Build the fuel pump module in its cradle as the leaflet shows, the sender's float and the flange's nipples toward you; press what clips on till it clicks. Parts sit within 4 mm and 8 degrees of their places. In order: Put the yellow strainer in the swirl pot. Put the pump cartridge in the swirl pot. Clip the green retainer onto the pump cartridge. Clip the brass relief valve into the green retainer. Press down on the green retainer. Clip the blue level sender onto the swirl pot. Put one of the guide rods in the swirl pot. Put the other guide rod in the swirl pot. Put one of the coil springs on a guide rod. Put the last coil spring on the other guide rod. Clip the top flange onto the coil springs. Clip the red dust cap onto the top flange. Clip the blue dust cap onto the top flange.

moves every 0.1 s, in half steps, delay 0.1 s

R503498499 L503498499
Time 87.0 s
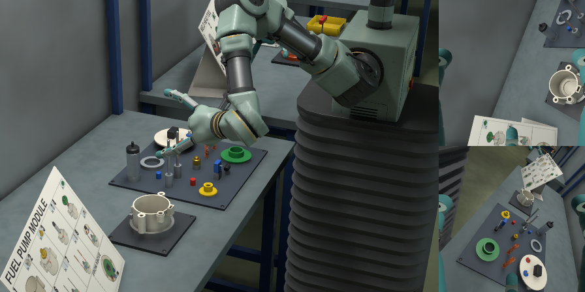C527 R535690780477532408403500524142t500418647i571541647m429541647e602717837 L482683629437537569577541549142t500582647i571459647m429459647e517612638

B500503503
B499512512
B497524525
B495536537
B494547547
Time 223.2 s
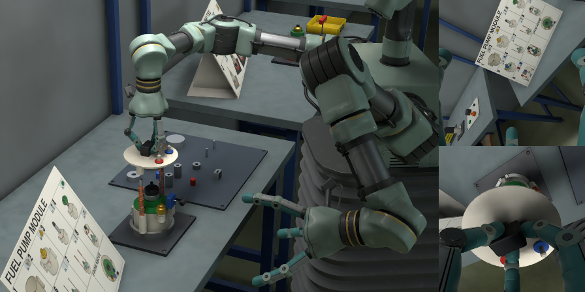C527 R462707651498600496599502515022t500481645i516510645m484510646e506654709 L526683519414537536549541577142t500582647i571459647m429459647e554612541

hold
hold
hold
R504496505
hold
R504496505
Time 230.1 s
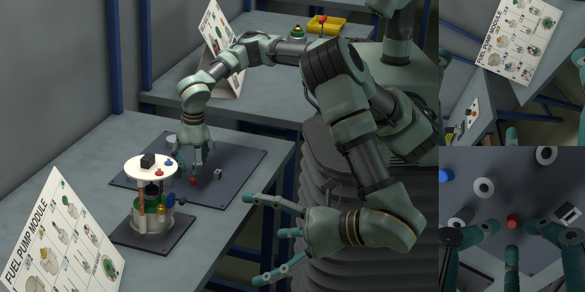C527 R487753706500600500598500482032t500476647i520512646m479512646e530681761 L526683519414537536549541577142t500582647i571459647m429459647e554612541

hold
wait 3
R501498498
hold
R501498498
hold
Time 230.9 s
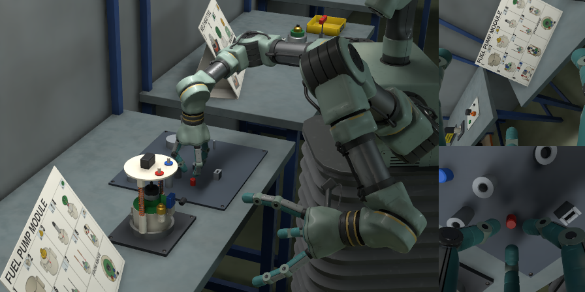C527 R487753706500600500598500481032t500476647i520512646m479512646e530681761 L527683519414537536549541577142t500582647i571459647m429459647e554612541

hold
R502518501
R502536501499500502500
R502548501
R502540501
R502526501
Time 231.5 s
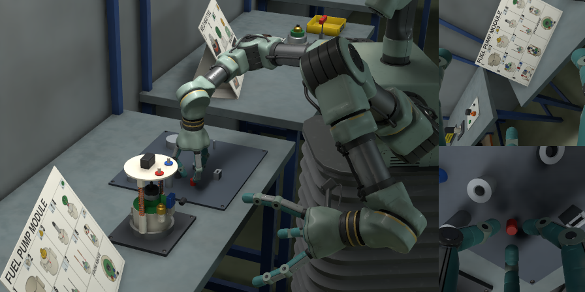C527 R487758706500600500598500481032t500476647i520512646m479512646e530684760 L527683519414537536549541577142t500582647i571459647m429459647e554612541

hold
hold
Rt500505499i497498500m503498500
Rt500506499i496498500m504498500
Rt500506500i496498500
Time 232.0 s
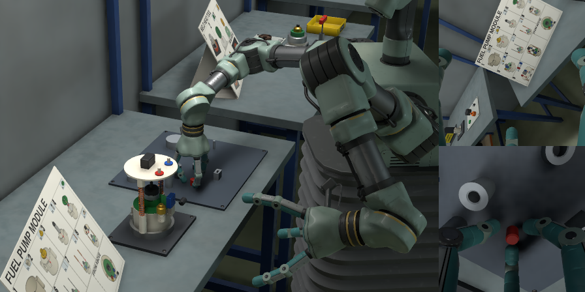C527 R487762706500600500598500481031t500476647i520512646m480512646e530686760 L527683519414537536549541577142t500582647i571459647m429459647e554612541

Rt500504500i496498500m504498500
Rt500504500i496498500m504498500
Rt500505500i496498500m504498500
Ri496498500m504498500
Rt500504500i496497500m504498500
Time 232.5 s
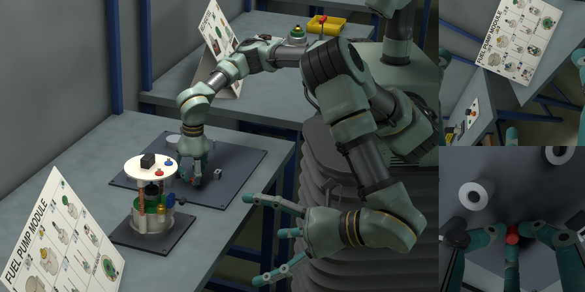C527 R487762706500600500598500481016t500485646i514508647m486508646e530686760 L527683519414537536549541577142t500582647i571459647m429459647e554612541

Ri496497500m504497500
Rt500504498i495497497m505497497
Rt500509495i488493493m511493493
Rt500513493i484491489m516491489
R502496501m515492491
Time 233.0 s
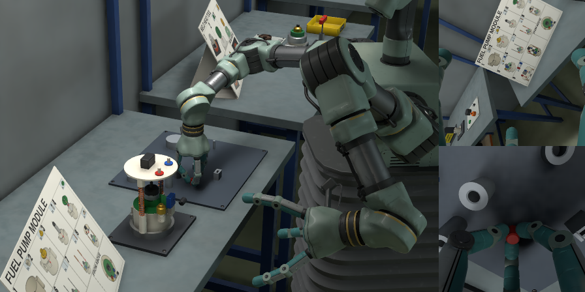C527 R487761706500600500598500481010t500488646i512507647m488506646e530686760 L527683519414537536549541577142t500582647i571459647m429459647e554612541

R502488501
R502478501m514493492
R503466499
R503460499
R502460501
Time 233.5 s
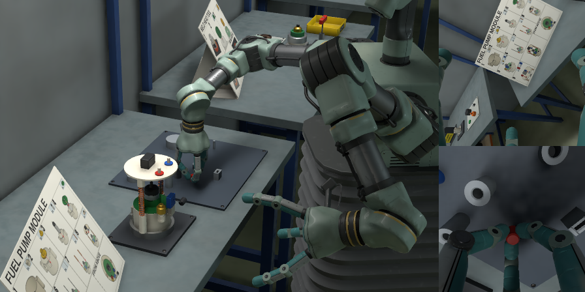C527 R487758706500600500598500481010t500488646i512507646m489506646e530685760 L527683519414537536549541577142t500582647i571459647m429459647e554612541

R503468502
R502478501
hold
hold
hold
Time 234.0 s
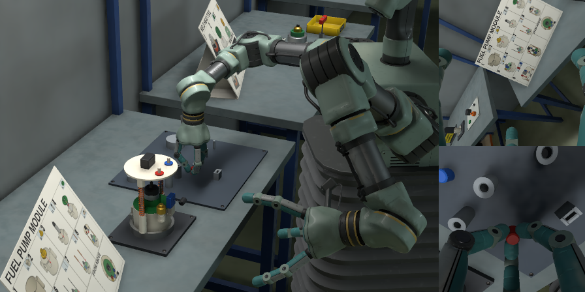C527 R487753706500600500598500481010t500488646i512507646m489506646e530681761 L527683519414537536549541577142t500582647i571459647m429459647e554612541

R502478494499498509500
R500456486499498519500
R498428472500496532500i485491490m515494492
R494412459501494537500
R490400447499494540500
R489398439496494541500
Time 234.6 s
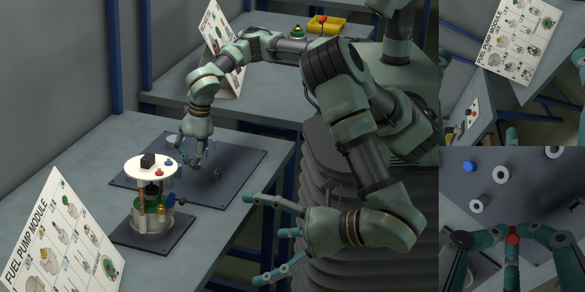C527 R486742702484599500597516484010t500488646i512507646m489507646e531677762 L527683519414537536549541577142t500582647i571459647m429459647e554612541

R487400428494494537500
R483404418492492529500
R479410410492492519500
R477416406493492507500e450456432 Le494504501
R476424401493492495500
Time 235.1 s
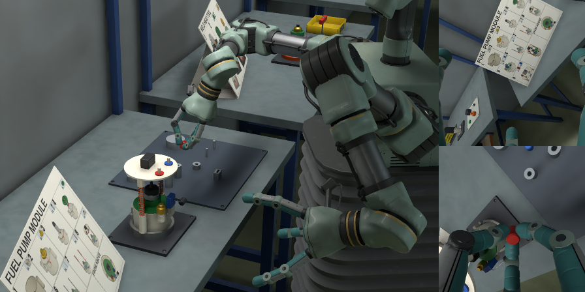C527 R481721685459591495591540488010t500488646i512507646m489507646e524669756 L527683519414537535549541577142t500582647i571459647m429459647e554612541

R474428397497492486500
R473438391500492478500
R471446388503492471500
R469458386507492466500
R471470388509492462500
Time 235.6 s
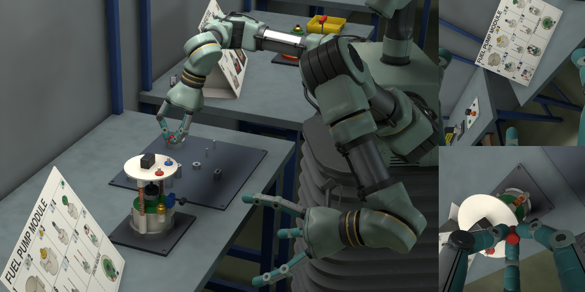C527 R475706661470595491595529493010t500488646i512507646m489507646e512659734 L526683519414537535549541577142t500582647i571459647m429459647e554612541

R474492400512494465500
R478510419512494469500
R485528451510496478500
R493534478505498486500
R499528497502500494500
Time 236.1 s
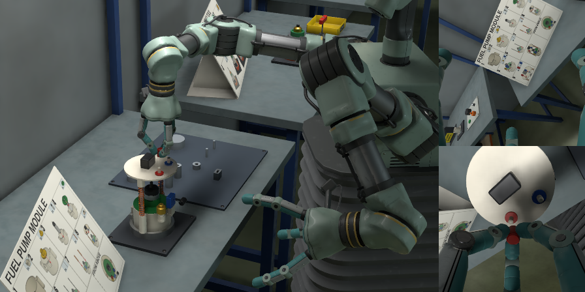C527 R469705640497600498600503499010t500488646i512507646m489507646e506653703 L526684518414537536549540577142t500582647i571459647m429459647e554612541

hold
hold
hold
hold
hold
